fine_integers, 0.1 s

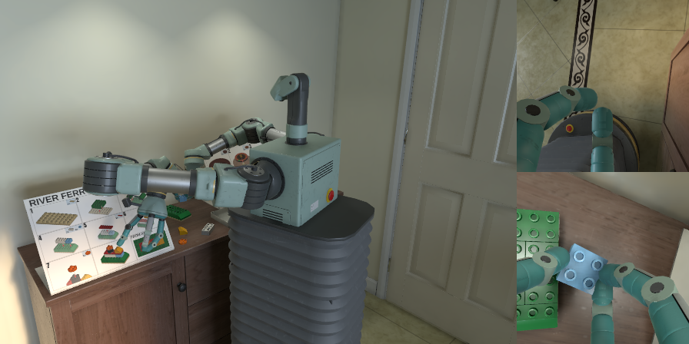R 656 -146 74, 46 -21 -86, -41 -91 0, 17, tips 0 -39 146, 5 2 147, -5 2 147. L 337 350 147, -17 52 -84, 95 31 0, 56, tips 0 84 146, 12 -7 147, -9 -5 147. Base. Camera -526 1017 728, 53 -79 -32, -83 -56 1
65575,-14597,7450,28622,-6216,7771,1695,0,-3880,14598,470,220,14671,-493,232,14661,33692,35042,14668,-15516,-21339,-4622,5602,0,8384,14594,1214,-699,14655,-861,-544,14688,0,0,0

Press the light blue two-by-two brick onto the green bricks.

62962,-10744,7967,30031,-1288,8286,3582,0,-845,13429,-3023,-1799,11261,2981,-1694,11271,33682,35036,14671,-15515,-21328,-4612,5618,0,8415,14588,1222,-643,14652,-898,-577,14667,-1,9,3
